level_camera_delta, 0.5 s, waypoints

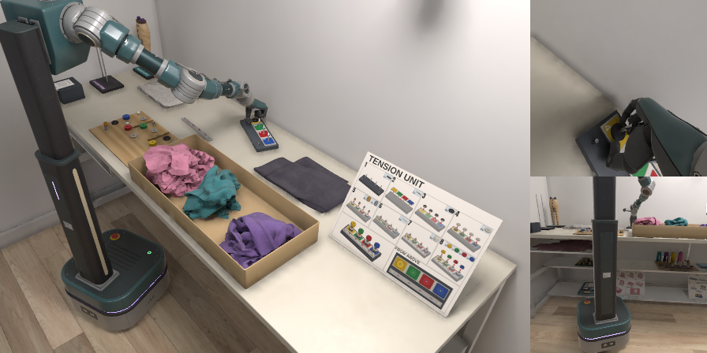R -44 1005 1741, 0 100 -1, 72 1 69, 20, tips 17 22 107, 17 71 107, 6 44 66, -10 42 58, -22 41 53. Base. Camera 1827, 0 60 80, 100 0 0

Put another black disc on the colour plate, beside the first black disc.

R500493501500500500502t500499500i499502500m500500508r500499506l500500504 B500500500
